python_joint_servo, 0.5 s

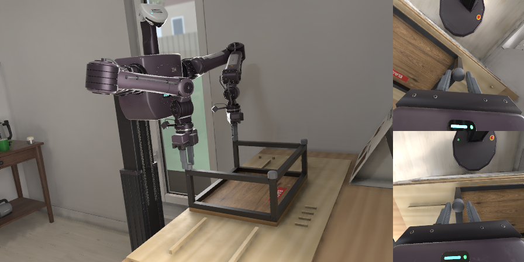R joints 102 60 -112 135 -77 -4 161, 331 -210 196, 0 1 -100, -4 100 1, 36. L joints 116 55 -128 136 -68 -1 -161, 327 210 195, 0 0 -100, -56 83 0, 36. Torso joints 855. Base. Camera 996 -1176 564, -53 83 -21, 85 52 -9
right.servo_j([1.781, 1.042, -1.952, 2.349, -1.347, -0.068, 2.812])
right.gripper.move(0.036)
left.servo_j([2.026, 0.959, -2.239, 2.371, -1.191, -0.024, -2.802])
left.gripper.move(0.036)
torso.move(0.855)
base.move(0.000, 0.000, 0.000)

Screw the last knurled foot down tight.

right.servo_j([1.846, 1.023, -2.024, 2.351, -1.312, -0.053, 1.824])
left.servo_j([1.973, 0.981, -2.176, 2.365, -1.231, -0.029, -1.818])
